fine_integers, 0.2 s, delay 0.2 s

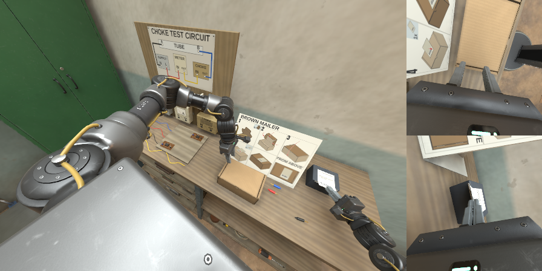R 705 -274 89, 80 52 -31, 34 4 94, 0. L 524 186 162, 3 -26 -97, -100 -10 0, 40. Base. Camera 114 49 753, 55 43 -72, 62 -79 0
70512,-27381,8933,11988,18633,14703,19,52426,18601,16195,21861,-19868,2886,4011,0,0,0

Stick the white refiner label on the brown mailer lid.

69239,-27555,11404,12002,18628,14698,10,52401,18586,16211,21859,-19870,2884,4011,0,4,-4
